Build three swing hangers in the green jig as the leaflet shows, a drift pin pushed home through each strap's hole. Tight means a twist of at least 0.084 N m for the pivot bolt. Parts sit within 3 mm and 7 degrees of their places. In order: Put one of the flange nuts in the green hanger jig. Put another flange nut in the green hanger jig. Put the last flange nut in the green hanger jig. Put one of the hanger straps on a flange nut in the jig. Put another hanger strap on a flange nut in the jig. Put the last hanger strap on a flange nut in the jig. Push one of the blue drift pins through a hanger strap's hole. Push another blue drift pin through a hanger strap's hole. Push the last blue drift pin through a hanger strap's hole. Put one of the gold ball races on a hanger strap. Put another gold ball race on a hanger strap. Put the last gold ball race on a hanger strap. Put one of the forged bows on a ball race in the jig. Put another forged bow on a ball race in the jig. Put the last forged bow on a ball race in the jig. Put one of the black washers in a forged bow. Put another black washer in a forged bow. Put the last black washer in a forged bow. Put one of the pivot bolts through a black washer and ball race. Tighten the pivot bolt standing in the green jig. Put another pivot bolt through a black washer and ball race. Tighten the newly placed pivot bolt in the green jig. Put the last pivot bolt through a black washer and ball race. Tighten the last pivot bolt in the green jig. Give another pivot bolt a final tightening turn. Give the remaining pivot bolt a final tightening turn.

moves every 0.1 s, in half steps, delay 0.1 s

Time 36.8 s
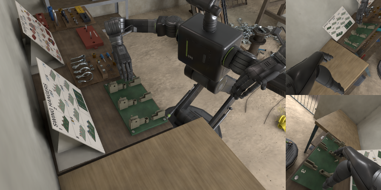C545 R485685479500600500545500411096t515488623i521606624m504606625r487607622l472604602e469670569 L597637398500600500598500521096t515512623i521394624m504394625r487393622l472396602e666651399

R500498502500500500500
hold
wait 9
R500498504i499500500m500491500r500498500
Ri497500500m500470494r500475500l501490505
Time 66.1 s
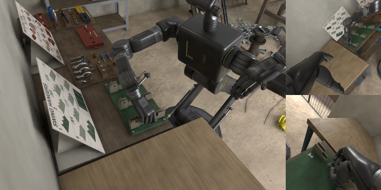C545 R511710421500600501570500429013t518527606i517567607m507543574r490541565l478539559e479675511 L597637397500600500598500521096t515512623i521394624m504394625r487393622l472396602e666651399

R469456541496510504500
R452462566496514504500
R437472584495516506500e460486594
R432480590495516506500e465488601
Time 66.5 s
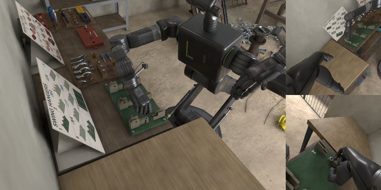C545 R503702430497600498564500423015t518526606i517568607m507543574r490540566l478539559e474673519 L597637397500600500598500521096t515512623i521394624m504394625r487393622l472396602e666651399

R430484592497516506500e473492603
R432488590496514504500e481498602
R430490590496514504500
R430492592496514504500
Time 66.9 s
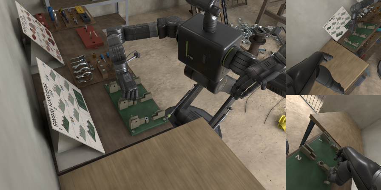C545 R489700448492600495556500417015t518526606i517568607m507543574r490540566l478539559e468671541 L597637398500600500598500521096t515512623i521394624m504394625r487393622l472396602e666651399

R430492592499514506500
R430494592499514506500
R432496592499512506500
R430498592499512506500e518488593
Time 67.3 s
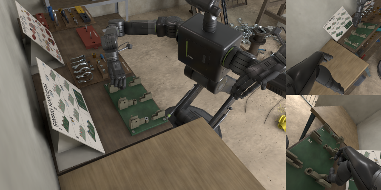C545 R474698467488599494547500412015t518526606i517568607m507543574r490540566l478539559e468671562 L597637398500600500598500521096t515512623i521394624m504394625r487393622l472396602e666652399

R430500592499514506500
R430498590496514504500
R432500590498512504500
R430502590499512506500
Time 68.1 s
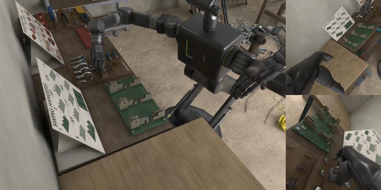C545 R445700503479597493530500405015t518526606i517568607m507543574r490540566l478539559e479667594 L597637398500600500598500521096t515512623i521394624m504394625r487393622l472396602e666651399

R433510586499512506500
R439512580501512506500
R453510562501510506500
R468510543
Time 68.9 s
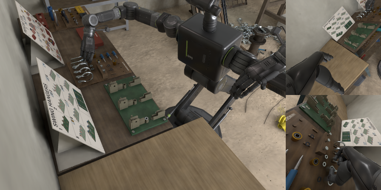C545 R428703524473596495520500402015t518526606i517568607m507543574r490540566l478539559e486664604 L597637398500600500598500521096t515512623i521394624m504394625r487393622l472396602e666651399

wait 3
R502498498
hold
R502498498
hold
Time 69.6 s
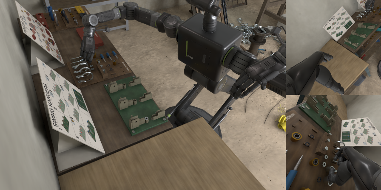C545 R428703524473596495520500402015t518526606i517568607m507543574r490540566l478539559e486664604 L597637398500600500598500521096t515512623i521394624m504394625r487393622l472396602e666651399

hold
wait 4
R502520500
R504538502
R506546501
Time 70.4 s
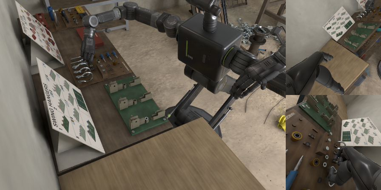C545 R428706524473596495520500402015t518526606i517568607m507543574r490540566l478539559e486665604 L597637398500600500598500521096t515512623i521394624m504394625r487393622l472396602e666651399

R504538502
R502530502
R502524502
R500512500
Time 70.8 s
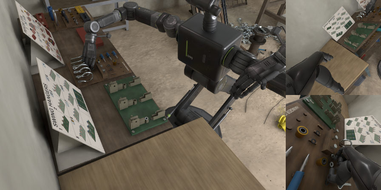C545 R429714524473596495520500402015t518526606i517568607m507543574r490540566l478539559e487665605 L597637398500600500598500521096t515512623i521394624m504394625r487393622l472396602e666651399

hold
R502502500500498500500
hold
hold
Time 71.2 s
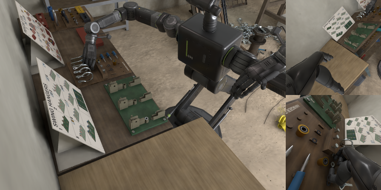C545 R429714524473596494520500402015t518526606i517568607m507543574r490540566l478539559e487665605 L597637398500600500598500521096t515512623i521394624m504394625r487393622l472396602e666651399

Ri500500501
Rt500505500i500496501
hold
Ri500496501
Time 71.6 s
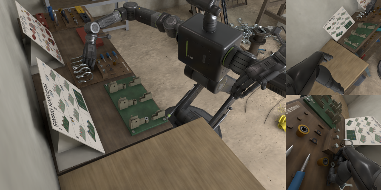C545 R429714524473596494520500402012t518528606i517566607m507543574r490540566l478539559e487665605 L597637398500600500598500521096t515512623i521394624m504394625r487393622l472396602e666651399

Rt500502500i501495500
Ri501495500
Rt500502500i501495500
Rt500503500i500496500
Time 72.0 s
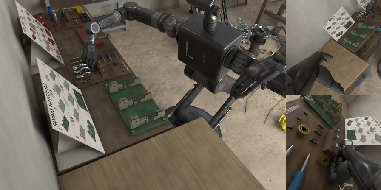C545 R429715524473596494520500402006t518531606i518560607m507543574r490540566l478539559e487665605 L597637398500600500598500521096t515512623i521394624m504394625r487393622l472396602e666651399

Rt500503500i500496500
Rt500500499i500499499
Rt500502498i500498498m500500497r500500498l501500498
Rr500500497
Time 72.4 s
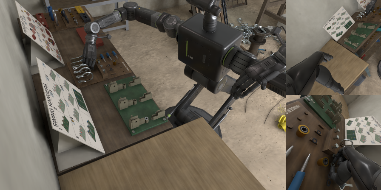C545 R429715524473596494520500402004t517532607i518559608m507543574r490540566l478539559e487665605 L597637398500600500598500521096t515512623i521394624m504394625r487393622l472396602e666651399

Rt500503499i500497499m500500497l501500497
Rm500500497r500500497
Rm500500497r500500497l500500498
Rm500500497l500501498
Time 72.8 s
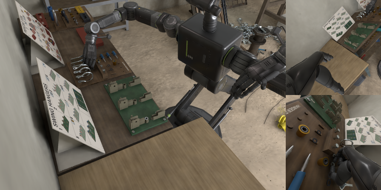C545 R429715524473596494520500402004t517533606i518559607m507544570r490540562l479539556e487665605 L597637398500600500598500521096t515512623i521394624m504394625r487393622l472396602e666651399

R500498500
R500484500m500501498r500501498l500501499
R504466496500502500500
R515444485500504500500t500501499r500501499
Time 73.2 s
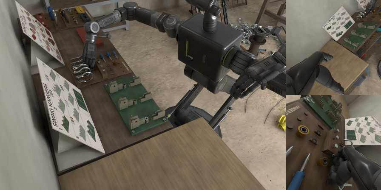C545 R429713524473596494520500402004t517533606i518559608m507544567r490541560l479540554e487665605 L597637398500600500598500521096t515512623i521394624m504394625r487393622l472396602e666651399

R527436470500506498500m500500501r500501500
R546436448498508496500r500500501
R560444431497510494500e484496483
R569454420497510494500
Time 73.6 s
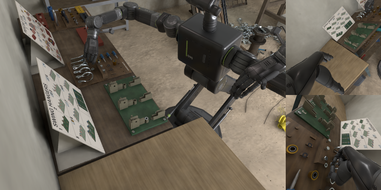C545 R436701516475597495516499401004t518533606i518559608m507544567r490541560l478540554e486665604 L597637398500600500598500521096t515512623i521394624m504394625r487393622l472396602e666651399

R573464417497512494500
R575478417497510494500
R577482417497510494500
R577488415497510494500
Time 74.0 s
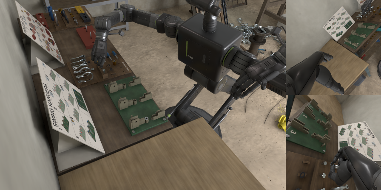C545 R451695500478597495508497400004t518533606i518559608m507544568r490541560l478540554e481665598 L597637398500600500598500521096t515512623i521394624m504394625r487393622l472396602e666651399

R577492413496510496500
R577498415496510496500e466508431
R577502415495510494500e467506423
R575506415497510494500
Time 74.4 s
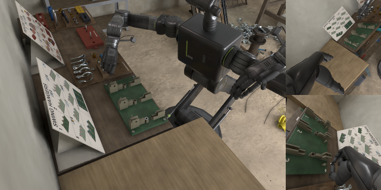C545 R466694482481598495501495400004t518533606i518559608m507544568r490541560l478540554e475668586 L597637398500600500598500521096t515512623i521394624m504394625r487393622l472396602e665651399

R575510417497510494500
R575516419496510496500
R575522419496510496500
R570530424496508496500
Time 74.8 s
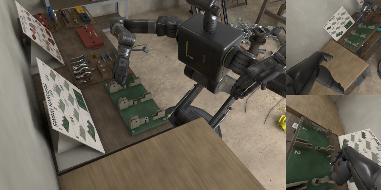C545 R482697465484598494494493400004t518533606i518559608m507544568r490541560l478540554e469670567 L597637398500600500598500521096t515512623i521394624m504394625r487393622l472396602e666651399

R564534430498508496500
R548532448498506498500e502516432
R533524467498504498500
R515512487
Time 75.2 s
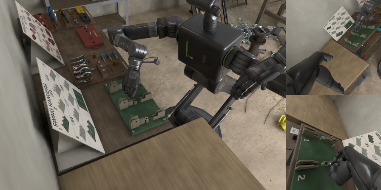C545 R494704451486599494488492401004t518533606i518559608m507544568r490541560l478540554e468675548 L597637397500600500598500521096t515512623i521394624m504394625r487393622l472396602e666651399

R506504497
hold
hold
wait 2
R500498504
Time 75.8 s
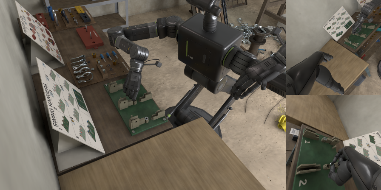C545 R495705450486599493488492401004t518533606i518559608m507544568r490541560l478540554e468676546 L597637397500600500598500521096t515512623i521394624m504394625r487393622l472396602e666651399

R501498506
R499498506
hold
hold
hold
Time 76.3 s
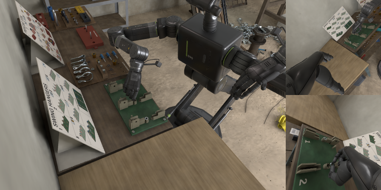C545 R495705450486599493488492401004t518533606i518559608m507544568r490541560l478540554e468676547 L597637397500600500598500521096t515512623i521394624m504394625r487393622l472396602e666651399

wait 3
R500512504498506500500
R502524502498508500500
R502524502498506500500
R500512502
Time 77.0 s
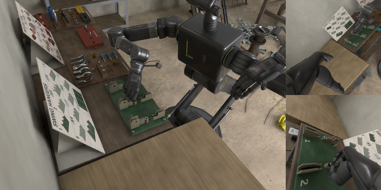C545 R495707451486599493485491402004t518533606i518559608m507544568r490541560l478540554e469677547 L597637397500600500598500521096t515512623i521394624m504394625r487393622l472396602e666651399

R500504504
R502502504
R502504504
R503504506502498500500
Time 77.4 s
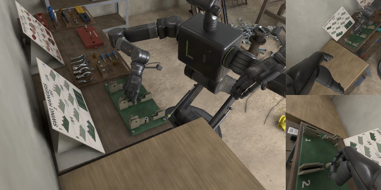C545 R495709450486599493484490402004t518533606i518559608m507544568r490541560l478540554e469679547 L598637398500600500598500521096t515512623i521394624m504394625r487393622l472396602e666651399

R503502506502490500500
R503502506502482502500
R502502504504478502500
R504502502504476502500t499501499i501496499
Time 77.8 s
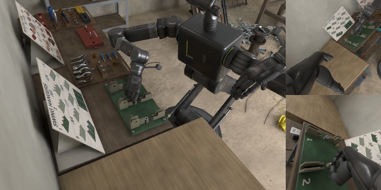C545 R495709451486599493490491401004t518533606i518559607m507544568r490541560l478540554e469678548 L597637397500600500598500521096t515512623i521394624m504394625r487393622l472396602e666651399

R502502502504476502500
R500502504504476502500t499502499m500500499r500501499
R500502504504476502500
R501502506504476502500
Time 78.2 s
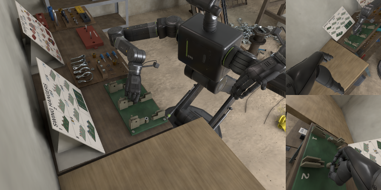C545 R496709450485599493506494400004t518533606i519559607m507544568r490541560l478540554e469677548 L597637398500600500598500521096t515512623i521394624m504394625r487393622l472396602e666651399

R500502504504476500500
R500502502504476500500
R498502502502476502500
R498500502502476502500
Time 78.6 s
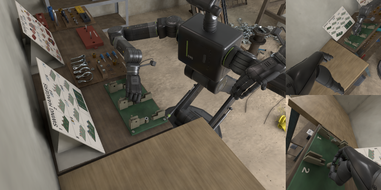C545 R496709450486599493523497403004t518533606i519559607m507544567r490542559l478540554e468676549 L598637398500600500598500521096t515512623i521394624m504394625r487393622l472396602e666651399

R498500504504476502500
R498500504504476502500
R498500502504476502500
R498500500502476502500e499492492
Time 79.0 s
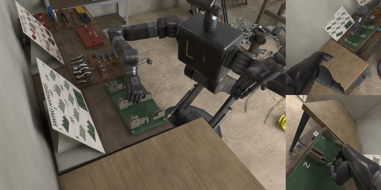C545 R496709450486599493538499408003t518533606i519558607m507544567r490542559l478540554e468676548 L598637397500600500598500521096t515512623i521394624m504394625r487393622l472396602e666651399

R498500502502476502500
R496500502502476502500
R498502504504476502500
R498502504504476502500
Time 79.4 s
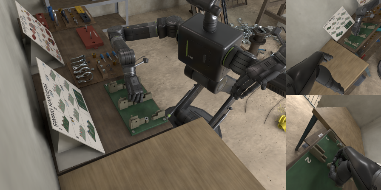C545 R496709450486599493553501415003t518533606i519558607m507544567r490542559l478540554e468675547 L598637398500600500598500521096t515512623i521394624m504394625r487393622l472396602e666651399

R498500502504476502500
R500500500504476502500
R498500500502476502500
R498500502502476502500
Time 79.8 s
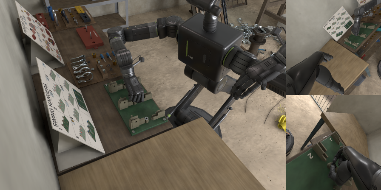C545 R496710450486599493566504425003t518533607i519558607m507544567r490542559l478540554e468675544 L597637398500600500598500521096t515512623i521394624m504394625r487393622l472396602e666651399

R498500502504476502500
R498500502504476502500
R500500502502476502500
R500500500502476502500
